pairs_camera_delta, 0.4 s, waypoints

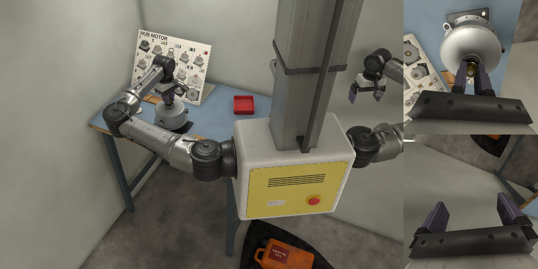R 658 -150 1412, 4 72 69, -100 8 -3, 94. L -148 -159 1545, 4 72 70, -71 51 -49, 18. Base. Camera 1922, -4 -72 -69

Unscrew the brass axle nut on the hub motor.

R: position x=+1 y=+0 z=-1 | L: position x=+1 y=+0 z=-1 rotation rx=-2.3 ry=-39.5 rz=-38.2 grip=-18 | base forward=+0 left=+0 turn_left=+0.0
